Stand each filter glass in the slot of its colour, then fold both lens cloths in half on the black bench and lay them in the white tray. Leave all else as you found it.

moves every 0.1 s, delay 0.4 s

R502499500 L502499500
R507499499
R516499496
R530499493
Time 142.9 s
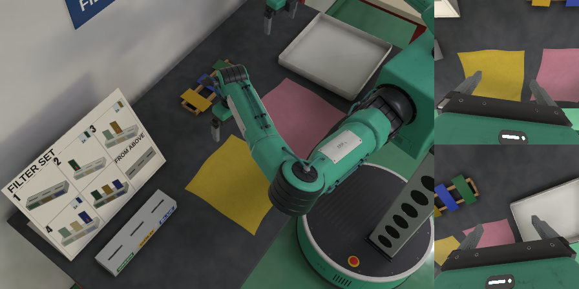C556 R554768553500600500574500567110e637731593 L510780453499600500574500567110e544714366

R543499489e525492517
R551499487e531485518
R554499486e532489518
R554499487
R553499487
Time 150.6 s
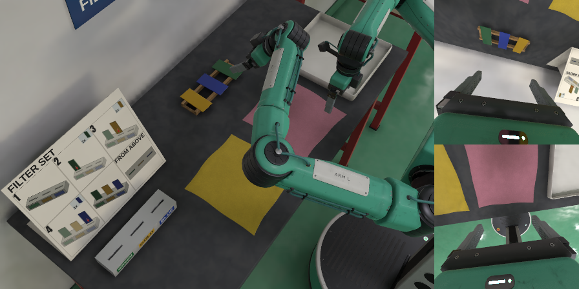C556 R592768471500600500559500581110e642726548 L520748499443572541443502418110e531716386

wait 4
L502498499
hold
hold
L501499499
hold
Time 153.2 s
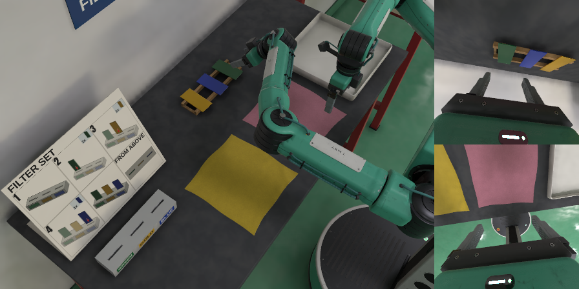C556 R592768471500600500559500581110e642726548 L519792537443571541442500419072e541741423

L500499499
hold
L499500500
L496505502
L491513505
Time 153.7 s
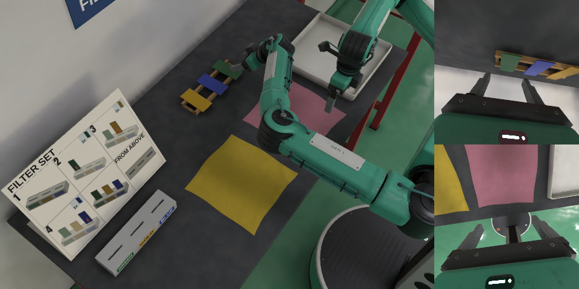C556 R592768471500600500559500581110e642726548 L519797538442571541442500419072e542743424

L485523508
L484527509
L488523507
L493517504
L496511502
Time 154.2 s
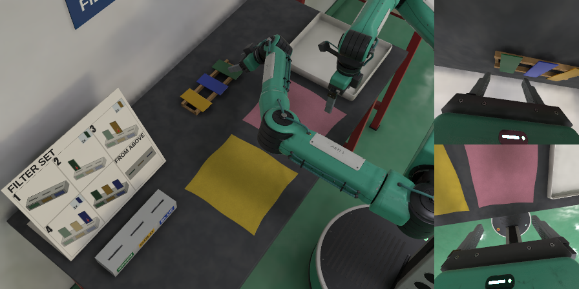C556 R592768471500600500559500581110e642726548 L516802540442571541442500419072e543748426

L498506500
Le503499504
L501500499
hold
hold
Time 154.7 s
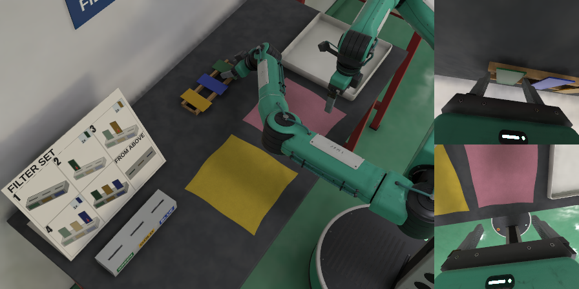C556 R592768471500600500559500581110e642726548 L510813543442571541442500419072e546754430

L500498499500500500473
hold
hold
hold
L501499499
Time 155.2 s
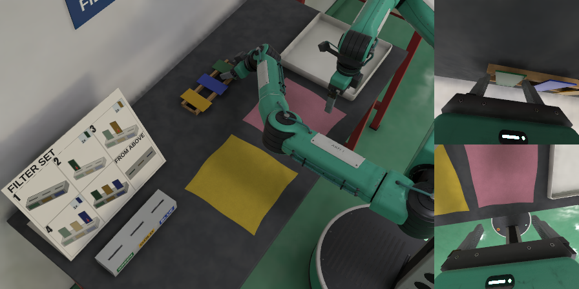C556 R592768471500600500559500581110e642726549 L510813544442571541442500419071e546753430

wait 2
L502490498500500500490
L503480496
L502467492
L499460484502498499500
L490464467508490494500
L481473451515482489500
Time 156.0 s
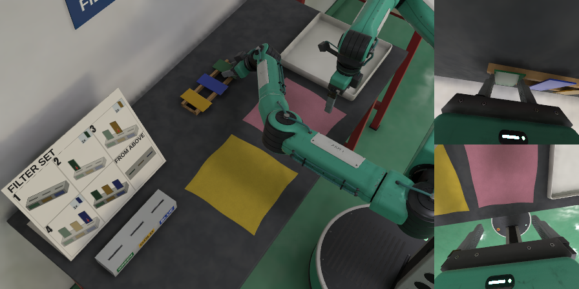C556 R592768471500600500559500581110e642726549 L511810543442571541442500419050e545751429

L474481443518479487500e472496446
L473485441517479487500
L473485441517479487500
L473485441517479487500
L472487441517478487500
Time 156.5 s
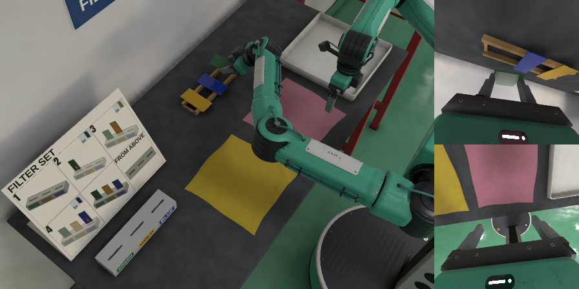C556 R592768471500600499559501581110e642726548 L505793527442570542458519411050e533743408

L473488442517479487500
L473488442517479487500e496505445
L473487441517479487500
L473487442516479488500
L474490442516479488500
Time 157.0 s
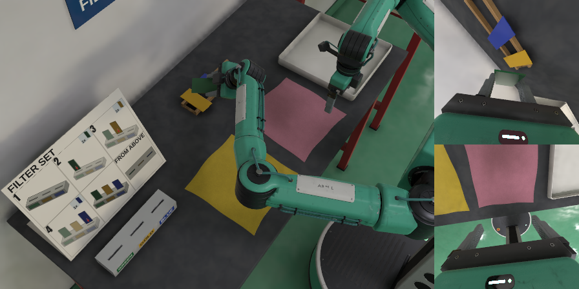C556 R592768471500600500559500581110e642727548 L490785495443571542503553415050e524747375

L474491442517479488500
L474492442517479487500e510505456
L474494442516479487500e512502458
L474495442517479488500e514502459
L475496442517479488500
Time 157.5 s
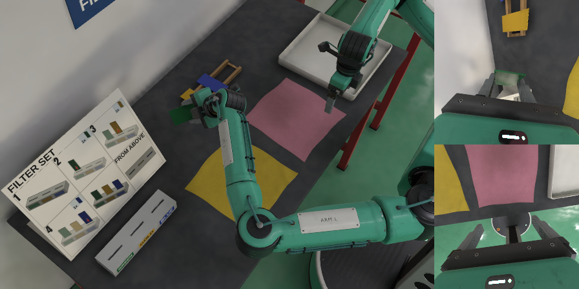C556 R592768471500600500559500581110e642726548 L474779462443571542548570447050e527750346

L474497442516479487500
L474499442516479488500
L475500441517479488500
L475500441517479488500
L475500442517479488500e513497479
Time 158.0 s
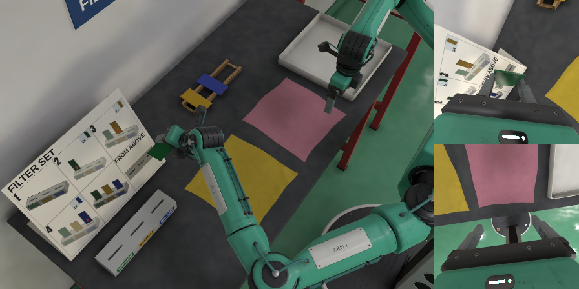C556 R592768471500600500559500581110e642726549 L459777429443571542577564496050e535751323

L474500441517479487500
L475499441517479487500
L475501441516479488500
L476503444515480489500
L480512454513483491500
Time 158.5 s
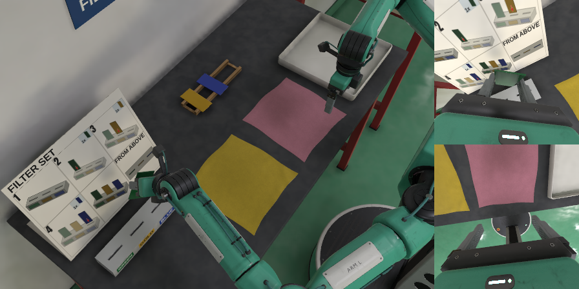C556 R592768471500600500559500581110e642726549 L444778397443571542581537546050e543751309

L487522468509488493500
L494521484504494497500
L499515495
L502507500500500500500
hold
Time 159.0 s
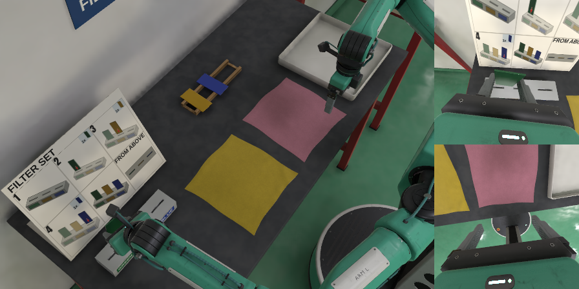C556 R592768471500600500559500581110e642726549 L431783367444571543563503578050e546753305

hold
hold
hold
hold
L502497502
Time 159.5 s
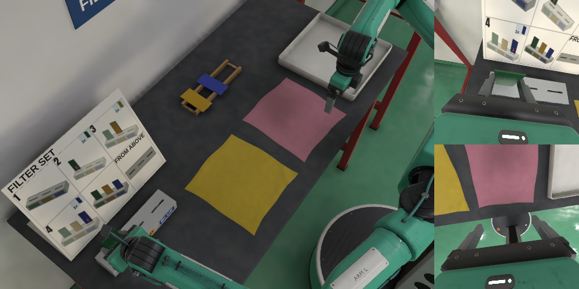C556 R592768471500600500559500581110e642726549 L430789365444571543560500580050e547754305

hold
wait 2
L500500501
L498502501
L496505500
L496507500501501501500
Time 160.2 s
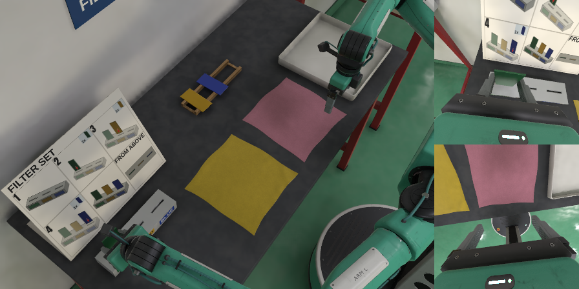C556 R592768471500600500559500581110e642726549 L430789365444571543560500580050e547754305

L498507500
L500507500
L501509500
L502514500
L501520500
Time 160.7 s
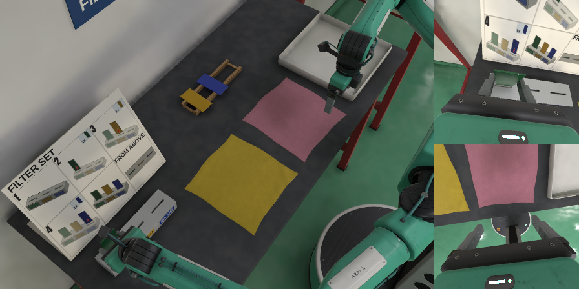C556 R592768471500600500559500581110e642726549 L427792365444570544561500579050e545755306

L501526500e496501505
L500528501e496503506
L500524500
L500520500
hold
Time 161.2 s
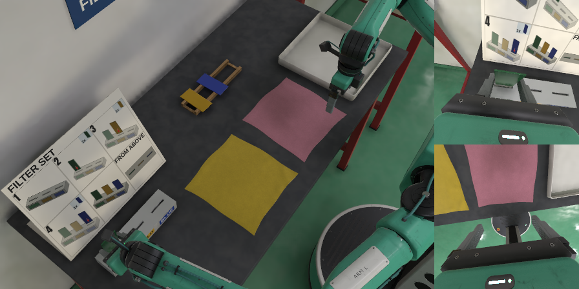C556 R593768471500600500559501581110e642726548 L428794365441567545561500579050e546755306

hold
hold
L500512500
L501508500
L501500500498500497500
L501492500
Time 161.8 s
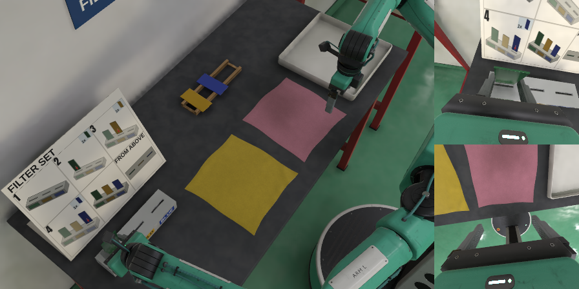C556 R592768471500600500559500581110e642726549 L428796365441568545561500579050e546756306

L502488499
L504486499
hold
hold
L501498501
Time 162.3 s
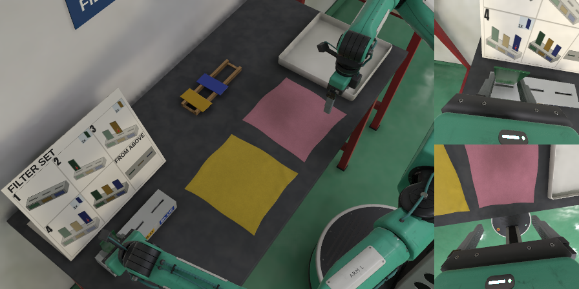C556 R591768471500600500559500581110e642726549 L427795365444570544561500579050e545755306

hold
L502498500
L502500499499499499500
L502502499498499499500
L503504500498499499500
